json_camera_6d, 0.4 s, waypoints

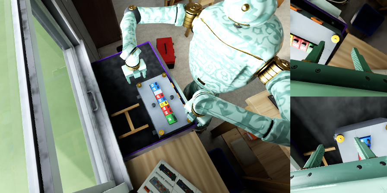R -46 -100 871, 8 40 91, 92 -37 9, 76. L 230 102 758, 9 40 91, 62 69 -36, 69. Base. Camera 907, -8 -40 -91
{"right": {"position": [-0.046, -0.100, 0.871], "rotation": [-0.376, -0.836, 0.400, 0.923, -0.374, 0.087], "gripper": 0.076}, "left": {"position": [0.230, 0.102, 0.758], "rotation": [0.776, -0.603, 0.186, 0.625, 0.693, -0.360], "gripper": 0.069}, "base": [0.000, 0.000, 0.000]}

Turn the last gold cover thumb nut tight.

{"right": {"position": [-0.065, -0.136, 0.836], "rotation": [-0.381, -0.834, 0.399, 0.921, -0.379, 0.088], "gripper": 0.080}, "left": {"position": [0.243, 0.101, 0.706], "rotation": [0.775, -0.604, 0.187, 0.626, 0.692, -0.359], "gripper": 0.080}, "base": [0.000, 0.000, 0.000]}
